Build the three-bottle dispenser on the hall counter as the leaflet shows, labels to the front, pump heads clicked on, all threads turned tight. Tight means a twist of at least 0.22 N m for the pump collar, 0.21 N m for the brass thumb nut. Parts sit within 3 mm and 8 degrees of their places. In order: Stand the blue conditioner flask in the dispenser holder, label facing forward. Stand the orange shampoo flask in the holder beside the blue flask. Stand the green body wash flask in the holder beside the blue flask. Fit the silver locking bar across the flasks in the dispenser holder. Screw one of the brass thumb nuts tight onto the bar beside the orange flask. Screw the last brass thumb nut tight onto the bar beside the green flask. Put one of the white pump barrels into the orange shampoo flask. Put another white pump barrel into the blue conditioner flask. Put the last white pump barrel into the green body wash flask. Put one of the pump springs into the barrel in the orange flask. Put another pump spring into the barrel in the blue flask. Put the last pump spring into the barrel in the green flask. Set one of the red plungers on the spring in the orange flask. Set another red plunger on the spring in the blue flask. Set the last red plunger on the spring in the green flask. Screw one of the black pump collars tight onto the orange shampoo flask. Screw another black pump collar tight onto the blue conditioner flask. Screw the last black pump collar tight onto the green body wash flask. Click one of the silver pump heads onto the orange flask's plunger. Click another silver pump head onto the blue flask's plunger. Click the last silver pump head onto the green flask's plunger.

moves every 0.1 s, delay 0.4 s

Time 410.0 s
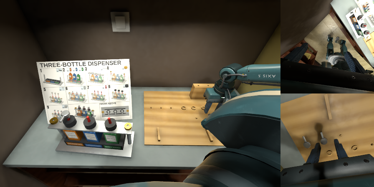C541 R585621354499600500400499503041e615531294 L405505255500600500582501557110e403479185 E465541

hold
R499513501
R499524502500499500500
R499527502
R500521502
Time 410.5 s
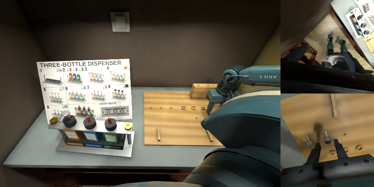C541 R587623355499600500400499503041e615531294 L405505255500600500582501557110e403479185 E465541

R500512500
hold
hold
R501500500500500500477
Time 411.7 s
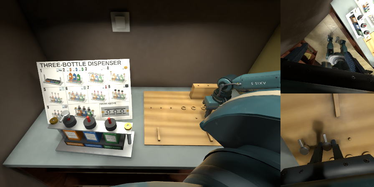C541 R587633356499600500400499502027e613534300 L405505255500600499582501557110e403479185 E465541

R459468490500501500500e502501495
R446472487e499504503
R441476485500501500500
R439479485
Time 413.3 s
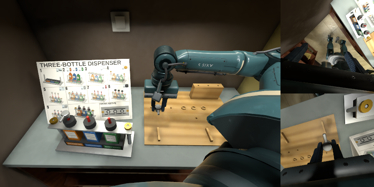C541 R510595336499600500400499506027e586545330 L405505255499600499582501557110e403479185 E465541

R437486484500501501500
R437490484500501501500
R440495485500501501500
R447499487500501501500
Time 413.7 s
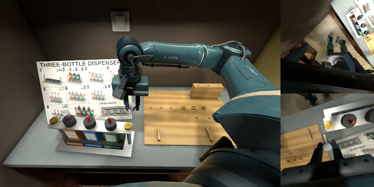C541 R489588330500600500400500507027e566546340 L405504255500600499582501557110e404479185 E465541

R456502489500501501500
R469506492
R481509495
R491507498
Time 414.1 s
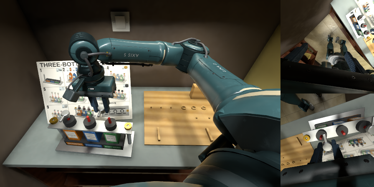C541 R461585323500600500400500509027e533545343 L405504255499600499582501557110e404479185 E465541

hold
hold
hold
hold
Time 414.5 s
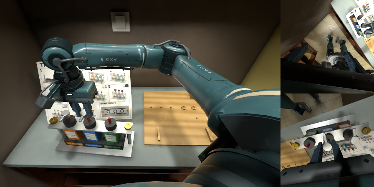C541 R451587320499600500400499509027e524546341 L405504255500600499582501557110e404479185 E465541

R500501501
R501501504
R501502506
R501502506
R500503505
R500503505500499500500
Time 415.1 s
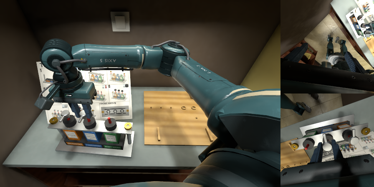C541 R451587321499600500400499509027e524546341 L405504255500600499582501557110e404479185 E465541

R500504503
R500504501
R500504500
R500503500
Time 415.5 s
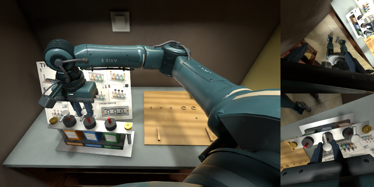C541 R452588323499600499400499509027e525546341 L405504255500600499582501557110e403479185 E465541

R500504499
R500506499
R500507500
R500500500
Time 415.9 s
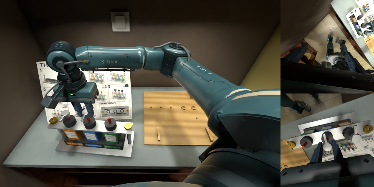C541 R452590324499600499400499508027e525547341 L405504255500600499582501557110e404479185 E465541

hold
R500499500
hold
hold
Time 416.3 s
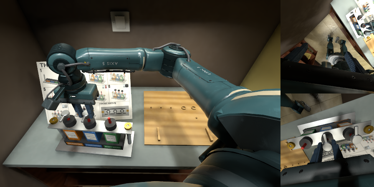C541 R451591324499600500400499508027e525548341 L405504255500600500582501557110e403479186 E465541

hold
hold
R500502500
R500505500
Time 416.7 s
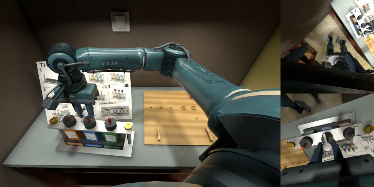C541 R452591324499600499400499508027e525547341 L405504255500600499582501557110e404479185 E465541

R500507500
R501509500
R501510500
R500511500
R500513500
R501515501
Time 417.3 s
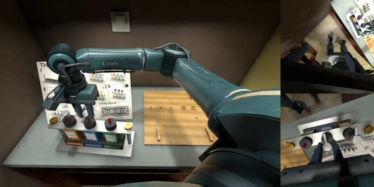C541 R451592324499600500400499508027e525548341 L405504255499600500582501557110e403479186 E465541

R501517501
R501516501
R501518500
R501520500
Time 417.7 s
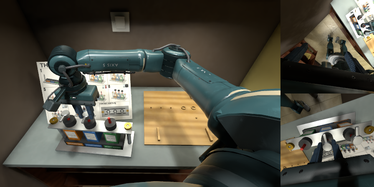C541 R451592324498600500400498508027e525548341 L405504255499600500582501557110e403479186 E465541

R499501501500500500500
R500501501499500499500
hold
hold
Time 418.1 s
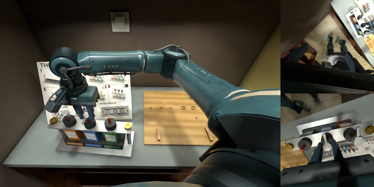C541 R451593324498600500400498508027e525549342 L405504255499600500582501557110e403479186 E465541

hold
hold
R501500500500500499500
R501498500
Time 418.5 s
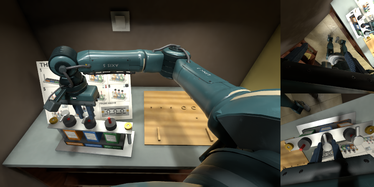C541 R451593324498600499400498508027e525549341 L405504255500600499582501557110e404479185 E465541

hold
R500498500
hold
hold
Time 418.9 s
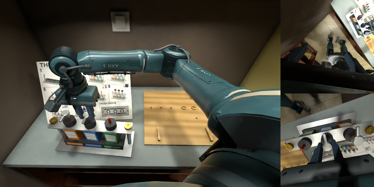C541 R452593324499600499400499508027e525548341 L405504255500600499582501557110e404479185 E465541

R500500500
hold
hold
hold
R500500500500500500510
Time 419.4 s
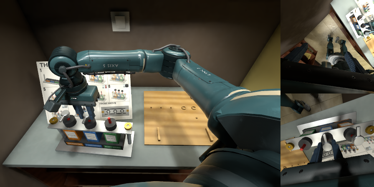C541 R452593324499600500400499508027e525548341 L405504255500600499582501557110e404479185 E465541

hold
hold
hold
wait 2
R500485500
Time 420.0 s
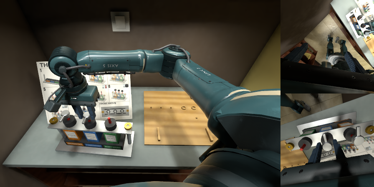C541 R452593324499600500400499508037e525548341 L405504255500600499582501557110e404479185 E465541

R504471500
R522470504e521479506
R543480509500500500504e542482508
R558494512e557492506
R563506513e566500502
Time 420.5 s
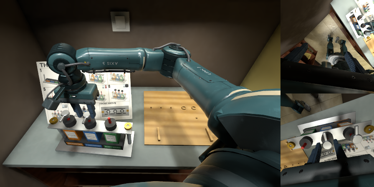C541 R452589324499600500400499508037e525548341 L405504255500600499582501557110e404479185 E465541

R563514513499499499500
R563517513
R563516512500499499500
R563518512
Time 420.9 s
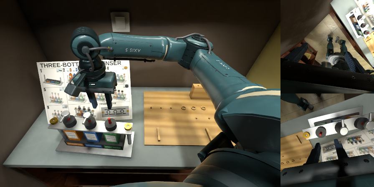C541 R473584328498600500400498508041e547542343 L405505255500600500582501557110e403479185 E465541

R562518512500499500500
R562518512
R562517512500499499500
R562517513500499499500
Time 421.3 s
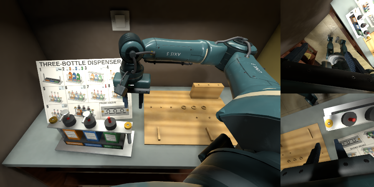C541 R499589333499600500400499507041e575543337 L405503255500600499582501557110e404478186 E465541

R563518513
R563518512
R562517512500499499500
R562517512
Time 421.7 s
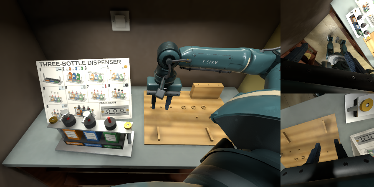C541 R521596338499600500400499506041e594542325 L405503255500600499582501557110e404478186 E465541

R563518513
R562518513500499500500
R563518512e510492474
R561517512500499500500e507496480
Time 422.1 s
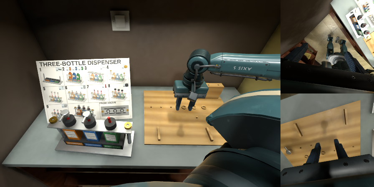C541 R551604344499600500400499505041e612535302 L405503255500600499582501557110e404478186 E465541

R560517512500499500500e504497487
R560518511e502497492
R552515511500499499500e501500497
R543513509e500503501
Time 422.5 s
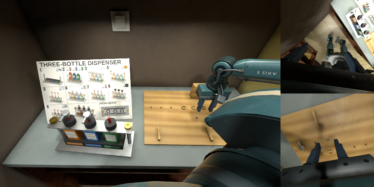C541 R576613350498600500400498504041e617533290 L405504255500600500582501557110e403479185 E465541

R530512507
R519511504
R510506502
hold
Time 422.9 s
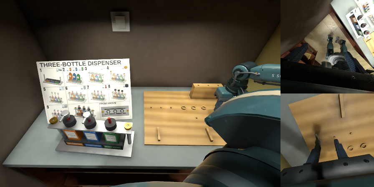C541 R596619354499600499400499503041e617532288 L405504255500600500582501557110e403479185 E465541

hold
hold
hold
R499513501500501501500
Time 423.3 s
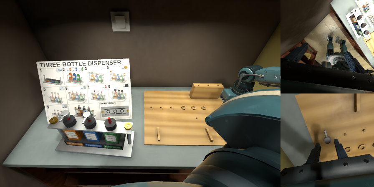C541 R604622355499600500400499503041e617533289 L405504255500600500582501557110e403479185 E465541

R499525501500502501500
R499528501
R500521501
R500512500
hold
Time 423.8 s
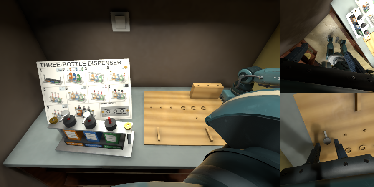C541 R603627355499600500400499504041e616533292 L405504255500600500582501557110e404479185 E465541

hold
R500500500500500500477
hold
hold
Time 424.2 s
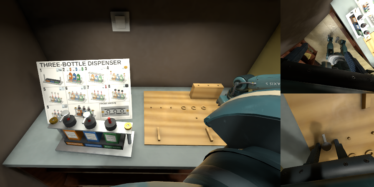C541 R603633356499600500400499505041e615535295 L405504255500600499582501557110e404479185 E465541

hold
hold
hold
hold
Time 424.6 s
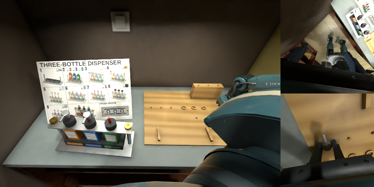C541 R603633356499600500400499505028e615535295 L405504255500600499582501557110e404479185 E465541

hold
R498485500
R493470498
R473465493e506495482
R454469487500501500500
R440474485
R438479483
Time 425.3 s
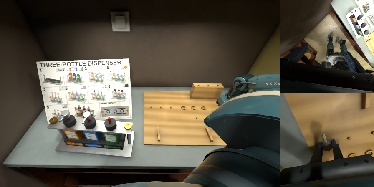C541 R602629355499600500400499505027e616533292 L405504255500600499582501557110e403479185 E465541

R436481483
R435481483500501500500e495508517
R436481483
R435481483
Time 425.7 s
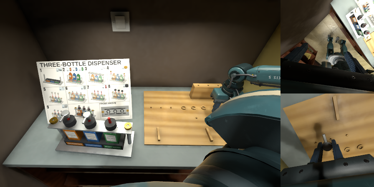C541 R586618351499600500400499506027e617532289 L405504255500600499582501557110e404479185 E465541

R436481483
R435481483
R435481483500501501500
R435481483
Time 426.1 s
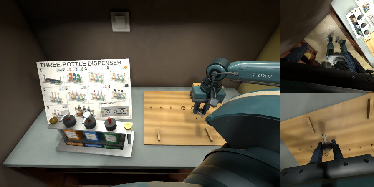C541 R557608343499600500400499506027e613535299 L405504255499600499582501557110e403479185 E465541

R436481483
R436481483e444510548
R436481483500501500500e437505544
R436481483e433500538
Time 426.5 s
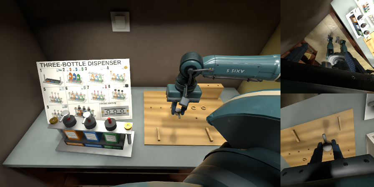C541 R533601336499600500400499506027e605540313 L405504255499600499582501557110e403479185 E465541

R435481482
R437482483
R442485485500501501500
R452491487
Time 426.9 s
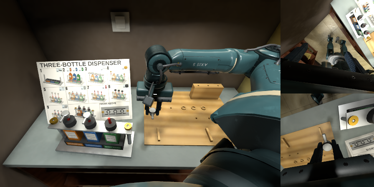C541 R507594329499600500400499507027e583544333 L405505255499600499582501557110e403479185 E465541

R467500491
R481508494
R492508498
hold
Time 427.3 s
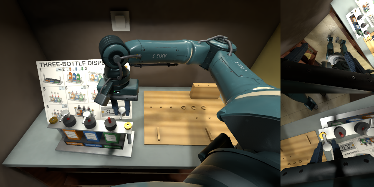C541 R479585321500600500400500508027e548542343 L405504255500600499582501557110e404479185 E465541

R500500500
hold
hold
hold
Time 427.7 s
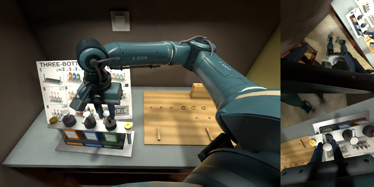C541 R471587319499600500400499508027e543543343 L405504255500600499582501557110e404479185 E465541

R500500501
R500501503500501500500
R500502505500502500500
R500502506500503500500
R500502506
R500503505500502500500
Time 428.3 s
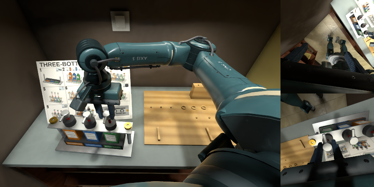C541 R471587319499600500400499508027e543543343 L405504255500600499582501557110e404479186 E465541

R500504503
R500504501
R500504500
R500504500
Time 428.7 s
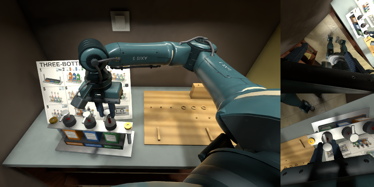C541 R471588322499600500401499512027e544544343 L405504255500600499582501557110e404479185 E465541

R500505500
R500505500
R501506500
R500507500
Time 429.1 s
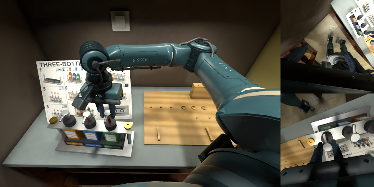C541 R471589322499600500401499513027e544544343 L405504255500600499582501557110e404479185 E465541

R500499500
hold
hold
hold
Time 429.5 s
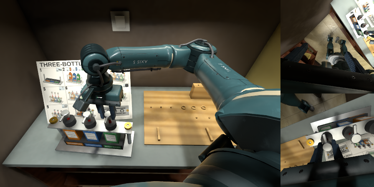C541 R471591322499600500401499512027e544545344 L405504255500600500582501557110e404479186 E465541

hold
hold
R500501500
R500503500
R501505500
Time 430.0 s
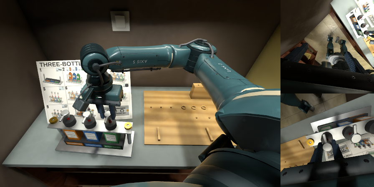C541 R471590322499600500401499512027e544545343 L405504255500600499582501557110e404479186 E465541

R501508501
R501510501
R500511500
R500512500
R501514500
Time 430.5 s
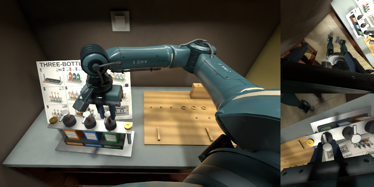C541 R471591322499600500401499512027e544546344 L405504255500600500582501557110e404479186 E465541

R501516501
R501518501
R502520500
R501519500
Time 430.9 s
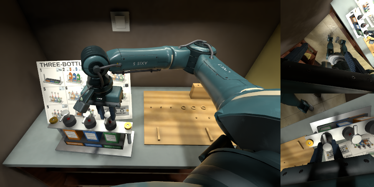C541 R471592322498600500401498512027e544546344 L405504255499600500582501557110e403479186 E465541

R500501501
R501501501499500499500 L499501503
hold
hold
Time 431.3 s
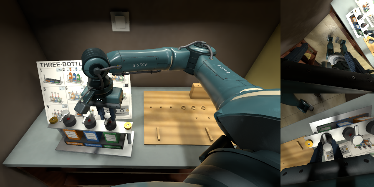C541 R471593323498600501401498512027e544547344 L405504255499600500582501557110e403479186 E465541

hold
hold
R501499500
R501498500
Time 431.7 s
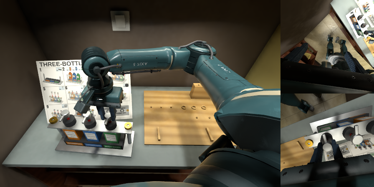C541 R471593322499600500401499512027e544546343 L405504255500600499582501557110e404479185 E465541

R500497500
hold
hold
R501498500
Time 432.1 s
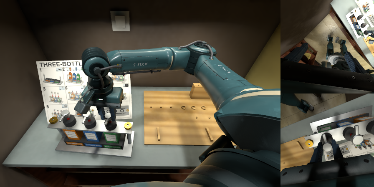C541 R471593322498600500401499512027e544546343 L405504255500600499582501557110e404479185 E465541

R501498500500500500510
hold
hold
R501500500
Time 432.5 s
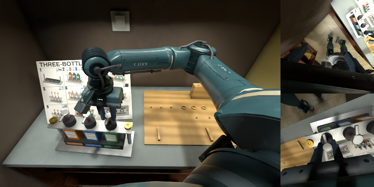C541 R471593322498600500401498512027e544546343 L405504255500600499582501557110e404479185 E465541

hold
hold
hold
R500488500
R503476500
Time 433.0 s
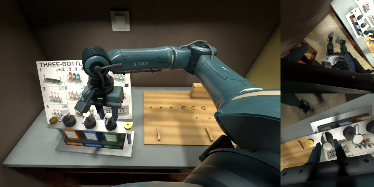C541 R472592322499600500401499512037e545546343 L405504255500600499582501557110e404479185 E465541

R518469500
R536471500
R550478501
R557486500500500499504
R558490500
